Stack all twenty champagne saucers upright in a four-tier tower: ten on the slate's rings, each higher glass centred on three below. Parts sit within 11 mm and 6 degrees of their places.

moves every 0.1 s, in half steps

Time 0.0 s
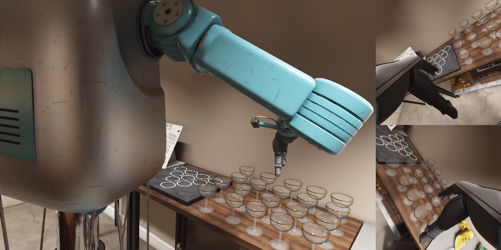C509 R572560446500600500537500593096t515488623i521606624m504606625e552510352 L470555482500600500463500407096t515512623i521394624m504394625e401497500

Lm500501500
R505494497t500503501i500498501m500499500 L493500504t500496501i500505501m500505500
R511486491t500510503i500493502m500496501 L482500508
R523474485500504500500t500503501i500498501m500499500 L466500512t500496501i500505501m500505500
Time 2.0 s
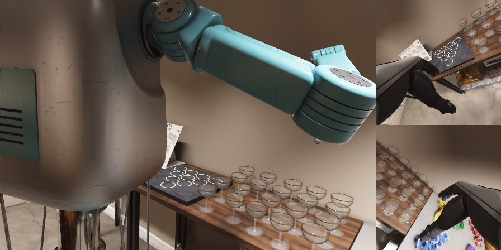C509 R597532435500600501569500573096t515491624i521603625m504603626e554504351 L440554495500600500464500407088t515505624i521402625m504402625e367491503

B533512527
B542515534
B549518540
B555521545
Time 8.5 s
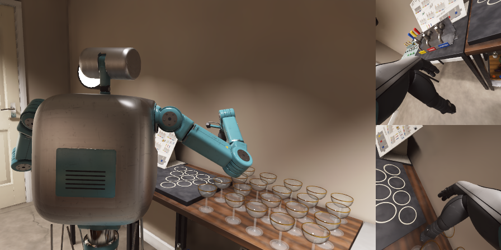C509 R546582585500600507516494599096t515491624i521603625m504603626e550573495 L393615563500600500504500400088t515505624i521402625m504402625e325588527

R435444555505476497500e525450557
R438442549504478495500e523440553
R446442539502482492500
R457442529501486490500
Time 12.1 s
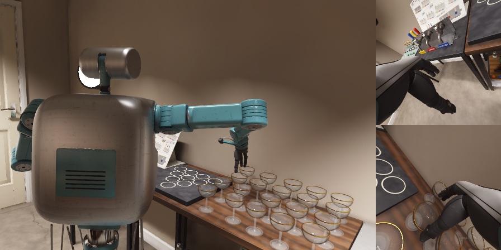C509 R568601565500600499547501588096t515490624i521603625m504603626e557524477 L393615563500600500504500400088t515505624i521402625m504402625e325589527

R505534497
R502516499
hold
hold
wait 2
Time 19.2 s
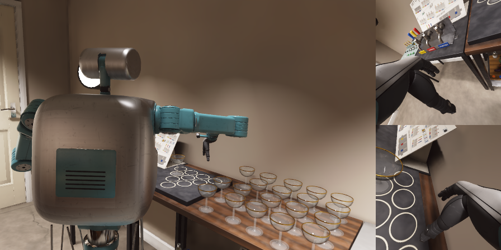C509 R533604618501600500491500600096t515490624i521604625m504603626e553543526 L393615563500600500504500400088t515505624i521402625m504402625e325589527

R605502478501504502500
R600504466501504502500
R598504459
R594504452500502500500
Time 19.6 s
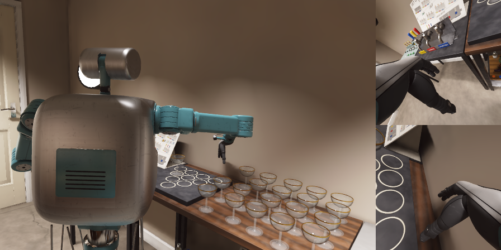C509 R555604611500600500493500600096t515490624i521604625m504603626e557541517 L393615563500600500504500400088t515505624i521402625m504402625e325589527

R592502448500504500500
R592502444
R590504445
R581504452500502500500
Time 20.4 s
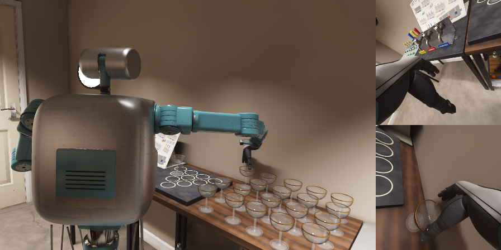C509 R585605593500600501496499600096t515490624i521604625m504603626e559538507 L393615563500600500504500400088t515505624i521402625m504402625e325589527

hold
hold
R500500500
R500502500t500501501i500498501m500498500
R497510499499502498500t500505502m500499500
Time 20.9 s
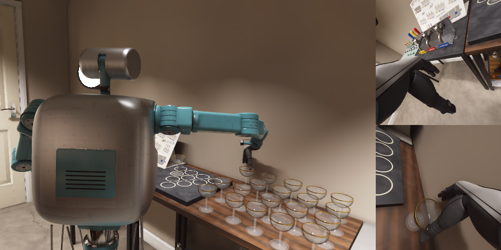C509 R585606593500600500496500600096t515491624i521602625m504602626e559538507 L393615563500600500504500400088t515505624i521402625m504402625e325589527

R495522496t500503501m500499500
R496528497i500499501
R497528499t500507501i499495501m500497500
R500520500t500500499i500499500m500498500
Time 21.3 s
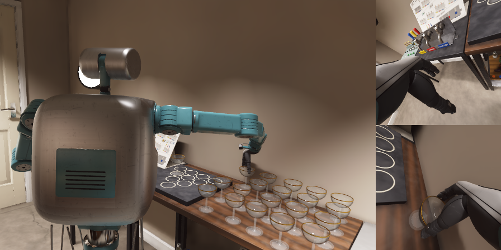C509 R584611593500600500496500600087t515497626i521597627m504601626e559539508 L393615563500600500504500400088t515505624i521402625m504402625e325589527

R500510500t500504499i500496499m500494500
Rt500497499i500507498m500489500
Rt500501500i500505499m500499500
Rt500513501i500496501m500498500
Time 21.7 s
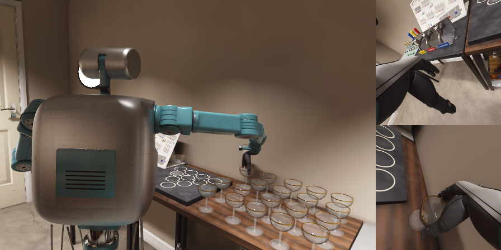C509 R584612593500600500496500600087t515497625i521602625m504595626e559540508 L393615563500600500504500400088t515505624i521402625m504402625e325589527

Rt501525501i500484503m500495500
Rt501528499i500483502m500492500
Rt501527499
Ri499486501
Ri499486501
R502502499i499486501
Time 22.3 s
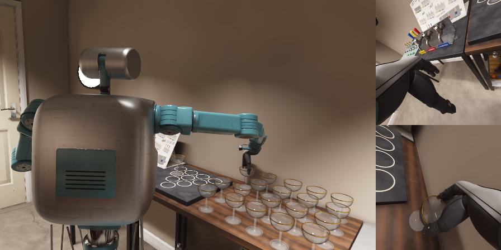C509 R584612593500600500496500600077t515502625i521596627m504593626e559540508 L393615563500600500504500400088t515505624i521402625m504402625e325589527

R503502496
hold
hold
hold
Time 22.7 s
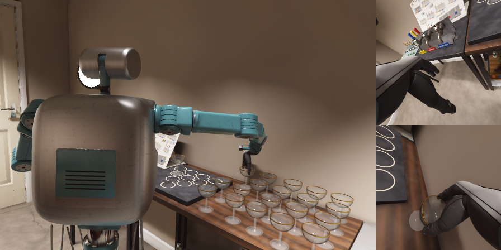C509 R584612593500600500496500600077t515502625i521596627m504593626e559540508 L393615563500600500504500400088t515505624i521402625m504402625e325589527

R500492500
R497480502
R489464509500498500500
R477454515500496500500
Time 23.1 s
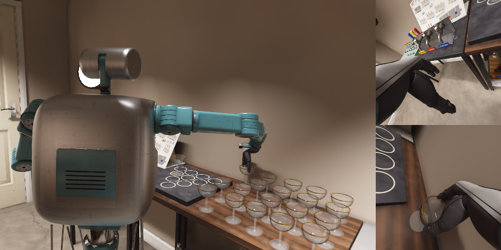C509 R583608593500600500496500600077t515502625i521596627m504593626e559538507 L393615563500600500504500400088t515505624i521402625m504402625e325589527

R457456526500494500500
R439462534500492500500t503526499i499487501
R423474543500490500500
R413484549501488502500
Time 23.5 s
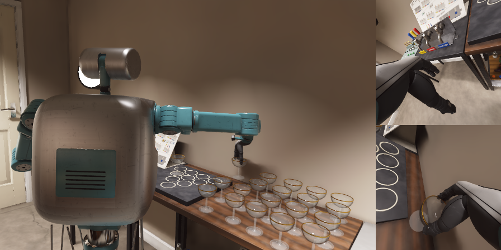C509 R571600600501600500490500600077t515502625i521596627m504593626e559538508 L393615563500600500504500400088t515505624i521402625m504402625e325589527

R408494552501486502500
R409498554500484500500e490508547
R409500554500484500500e486510549
R406500553500484500500e483512555
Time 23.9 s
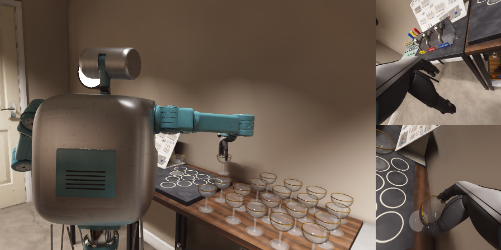C509 R552599611500600500479500598077t516502625i521596627m504593626e557540517 L393615563500600500504500400088t515505624i521402625m504402625e325589527

R407504550500484500500
R408502552501484502500
R408504552501484502500
R409504554500484500500
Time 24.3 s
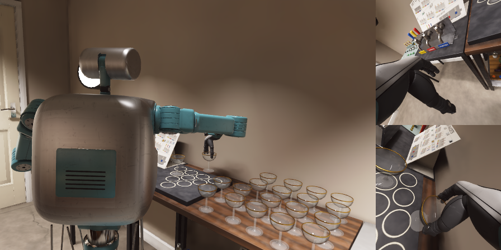C509 R532601622500600500468500595077t516502625i521596627m504593626e551544529 L393615563500600500504500400088t515505624i521402625m504402625e325589527

R409506554500486500500
R408506552500486500500
R407506547502488499500t501527498i500487501
R411504546502490499500
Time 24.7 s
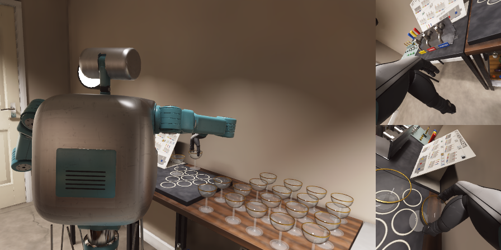C509 R512602633500600500458500591077t516502625i521596627m504593626e542547543 L393615563500600500504500400088t515505624i521402625m504402625e325589527

R423504539500492500500e454502549
R436502529500494500500
R453500519
R469500510
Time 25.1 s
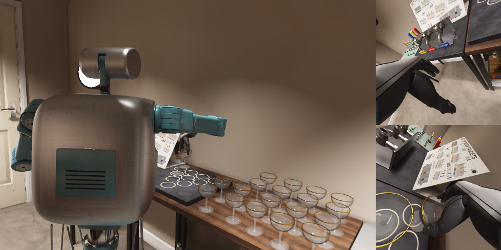C509 R498603639500600499454501589077t515502625i521596627m504593626e533548551 L393615563500600500504500400088t515505624i521402625m504402625e325589527

R484500504
hold
hold
hold
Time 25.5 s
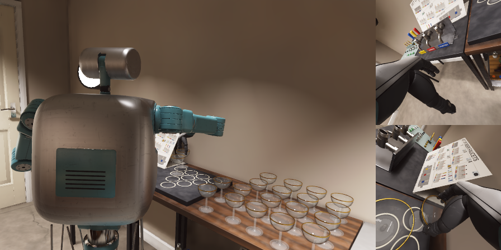C509 R496603640500600500454500589077t515502625i521596627m504593626e533548552 L393615563500600500504500400088t515505624i521402625m504402625e325589527

R494504497502500503500
R486510496504500507500
R488512495
R492512498t501520500i499491501m500496499
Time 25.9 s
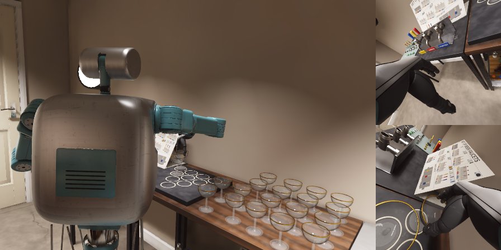C509 R493605639497600502454497589077t515502625i521596627m504593626e533549551 L393615563500600500504500400088t515505624i521402625m504402625e325589527

R496508500t500507501i500497501m500499500
R497506499t500499500i500501500m500501500
Rt500499500i500502499m500502500
Rt500499500m500502500
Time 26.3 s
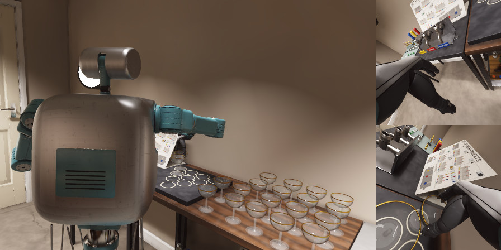C509 R493606639497600502454497589081t515500624i521597627m504594626e533550551 L393615563500600500504500400088t515505624i521402625m504402625e325589527

Rt500498500m500502500
Rt500494500i500503499m500507500
Rt500491499i500508498m500508500
Ri500511497
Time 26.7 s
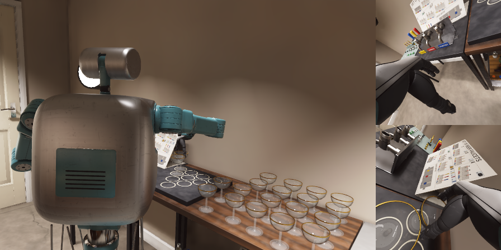C509 R493606639497600501454497589095t515491624i521599626m504602626e533550551 L393615563500600500504500400088t515505624i521402625m504402625e325589527

Rt500497500
R500498500
R500486500
R500472500
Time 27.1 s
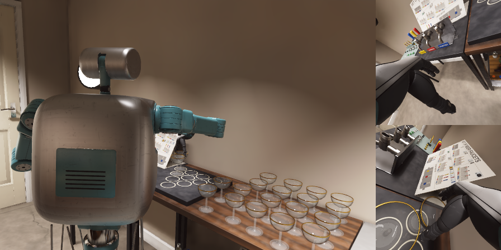C509 R493604639497600501454498589096t515490623i521606624m504603626e533550551 L393615563500600500504500400088t515505624i521402625m504402625e325589527

R503468498500502500500
R508472493500506500500i500499500
R520480479500510500500i500497501
R537486463500512500500
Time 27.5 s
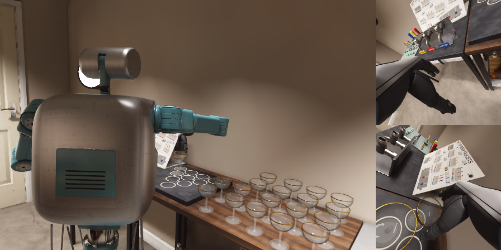C509 R496599636498600502459497591096t515490623i521604625m504603626e536547549 L393615563500600500504500400088t515505624i521402625m504402625e325589527

R556490445500520500500
R569492431499526498500
R574496424497532499500
R574498424497534499500
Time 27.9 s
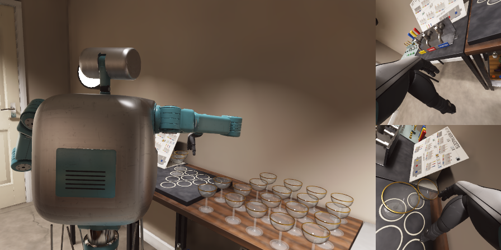C509 R509598624498600502475498597096t515490623i521603625m504603626e548544535 L393615563500600500504500400088t515505624i521402625m504402625e325589527

R573500429499536498500
R567500432498536501500
R565502436498538501500
R565502436497538499500
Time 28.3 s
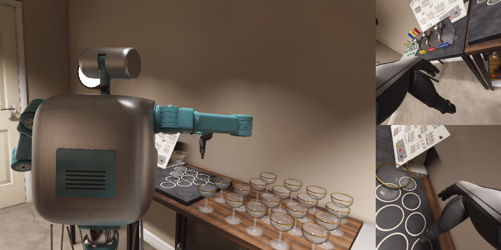C509 R524597609499600502503498600096t515490623i521603625m504603626e556541519 L393615563500600500504500400088t515505624i521402625m504402625e325589527

R563502437497536499500
R561502438497536499500
R561504441499536498500
R561504441499538498500
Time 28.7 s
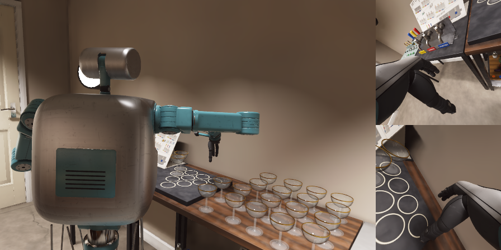C509 R539598594500600501533499595096t515490623i521603625m504603626e559536506 L393615563500600500504500400088t515505624i521402625m504402625e325589527

R561506441498538501500
R561506441498536501500
R561508438497536499500e502490451
R563508437497536499500e498488448
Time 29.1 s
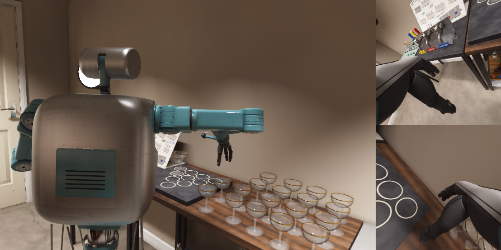C509 R552599581500600500557500582096t515490623i521603625m504603626e560532494 L393615563500600500504500400088t515505624i521402625m504402625e325589527

R563508437500538500500e497484449
R567512435500538500500
R569512431500536500500
R573512427500536500500
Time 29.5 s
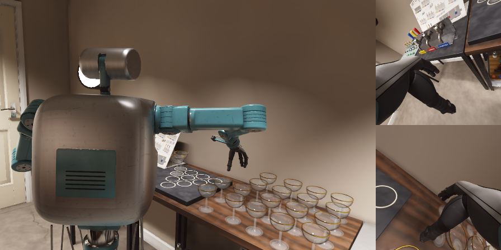C509 R565601569500600501575500566096t515490623i521603625m504603626e559529484 L393615563500600500504500400088t515505624i521402625m504402625e325589527

R577512425499534498500
R577512425499532498500
R571512430500526500500e488490458
R561510438498520501500
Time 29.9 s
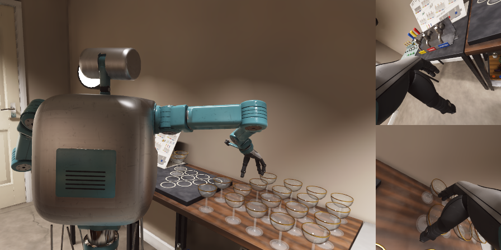C509 R581604553500600500588500547096t515490623i521603625m504603626e557525474 L393615563500600500504500400088t515505624i521402625m504402625e325589527

R544508457500512500500
R528506473
R515502487
hold
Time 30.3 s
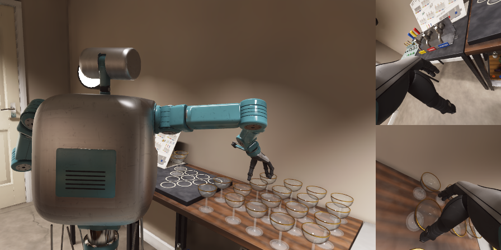C509 R588605546500600501591500542096t515490623i521603625m504603626e555524471 L393615563500600500504500400088t515505624i521402625m504402625e325589527

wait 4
R498500501
hold
R498500501
hold
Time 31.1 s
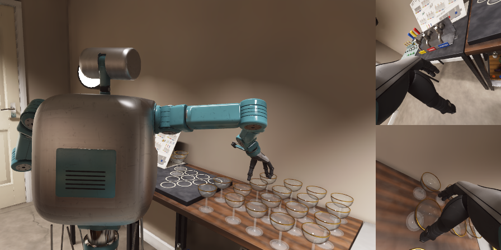C509 R588605547500600500591500542096t515490623i521603625m504603626e555524471 L393615563500600500504500400088t515505624i521402625m504402625e325589527

hold
R498510501498500501500t500502501i500499501m500499500
R497522502t500505501i500496500m500498499
R499528503m500496500
R499528503t500506501i500496500m500494500
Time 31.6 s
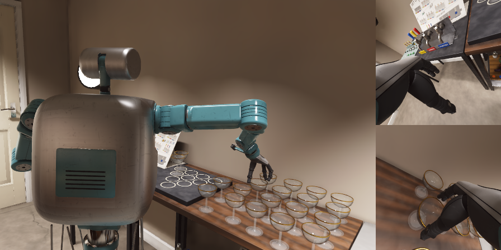C509 R587609547500600500591500542090t515494624i521597627m504601625e556525473 L393615563500600500504500400088t515505624i521402625m504402625e325589527

R500520500t500509500i500495499m500489500
R499512498t500503500i500504499m500501500
Rt500508501i500502499m500501500
Rt500518502i500495501m500498500
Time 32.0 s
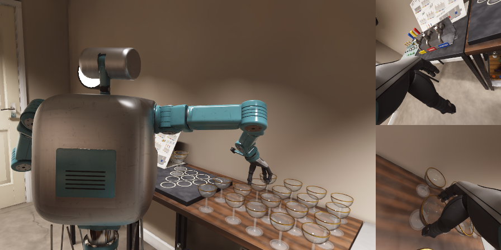C509 R587612547500600500591500542083t515499625i521597627m504596626e557526474 L393615563500600500504500400088t515505624i521402625m504402625e325589527

Rt501525501i500487502m500493500
hold
Rt501522499i499484502m500490500
hold
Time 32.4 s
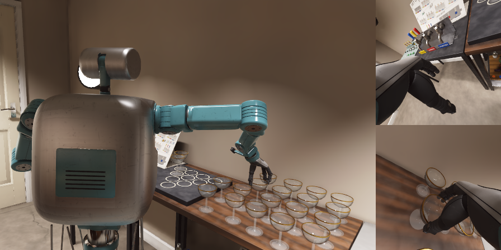C509 R587612547500600500591500542076t515505626i521596627m504595626e557526474 L393615563500600500504500400088t515505624i521402625m504402625e325589527

R501498502
R496492505
R490484510
R478476522500498500500
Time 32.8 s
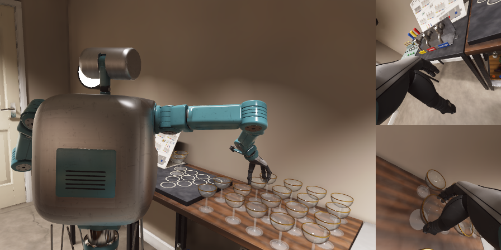C509 R586610548500600500591500542076t515504626i521596627m504595626e557525474 L393615563500600500504500400088t515505624i521402625m504402625e325589527

R464472538502494499500
R448472554500488500500
R438472565500484500500
R431476573500482500500
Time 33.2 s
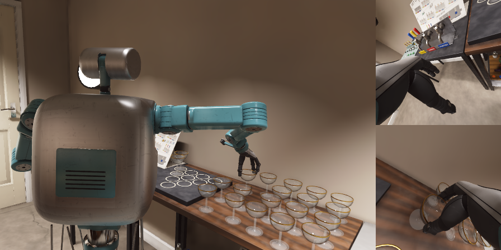C509 R576605558500600500587500549076t515504626i521596627m504595626e558527479 L393615563500600500504500400088t515505624i521402625m504402625e325589527

R428480575500480500500
R426482576500476500500
R426484576500474500500
R428488575500474500500
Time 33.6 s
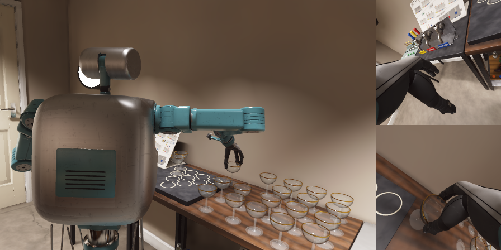C509 R558600576500600500576500565076t515504626i521596627m504595626e560531491 L393615563500600500504500400088t515505624i521402625m504402625e325589527

R429490577500474500500
R427492578500474500500
R426494576501472502500
R426496576501472502500
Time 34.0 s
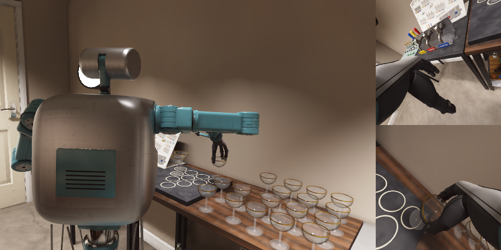C509 R543599593500600500562500579076t515504626i521596627m504595626e559537506 L393615563500600500504500400088t515505624i521402625m504402625e325589527

R426496576502474499500
R426500576502476499500e477518582
R426504576500478500500
R427506573500480500500
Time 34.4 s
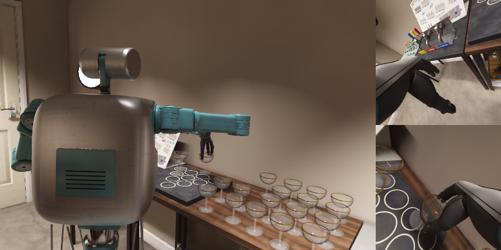C509 R527600609500600499547501588076t515504626i521596627m504595626e555541523 L393615563500600500504500400088t515505624i521402625m504402625e325589527

R428510568500482500500
R437510559503486501500
R447510548503490501500
R463510532t500522499m501492500
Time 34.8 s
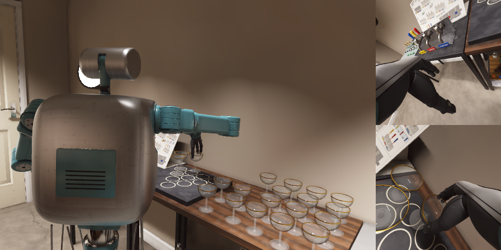C509 R514602621500600500539500592076t515504626i521596627m504595626e547545537 L393615563500600500504500400088t515505624i521402625m504402625e325589527

R477506520
R489502509
hold
hold
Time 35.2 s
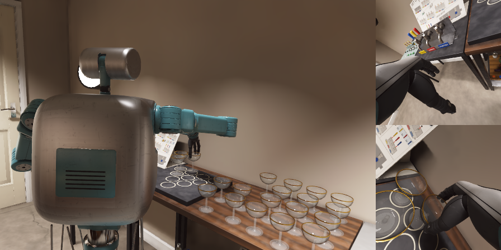C509 R511603622500600500539500592076t515504626i521596627m504595626e545546540 L393615563500600500504500400088t515505624i521402625m504402625e325589527

hold
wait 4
R495506503501500497500
R490512506503500496500
R489516504
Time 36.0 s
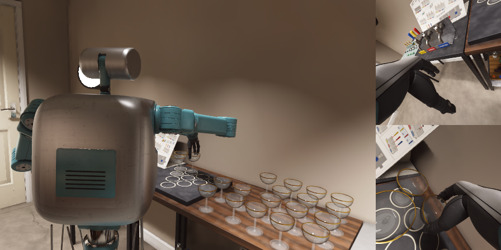C509 R511604623501600501539499592076t515504626i521596627m504595626e544547541 L393615563500600500504500400088t515505624i521402625m504402625e325589527

R493514504t500517500i500489502m500494500
R497510502t500506500i500496501m500498500
Rt500499500i500501500m500501500
Rt500499500m500501500
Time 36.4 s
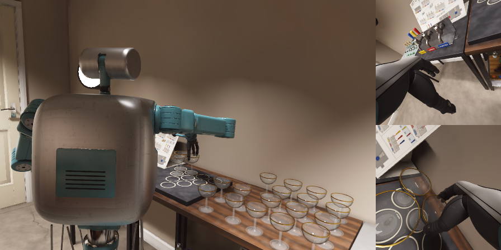C509 R510606624501600502539498592081t514502625i521598626m504596626e543548541 L393615563500600500504500400088t515505624i521402625m504402625e325589527

Rt500499501i500501500m500502500
Rt500499501i500501500m500503500
Rt501494500i500503499m500506500
Rt501491499i500505499
Rt501491498i500506498m500504500
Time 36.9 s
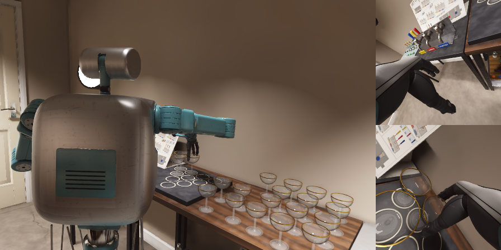C509 R510606624501600502539498592090t515496625i521601626m504602626e543548541 L393615563500600500504500400088t515505624i521402625m504402625e325589527

R502500499t500495498
R510492497t500498499i500502499
R522484494t500499500i500499501
R547482490500504500500i500498501
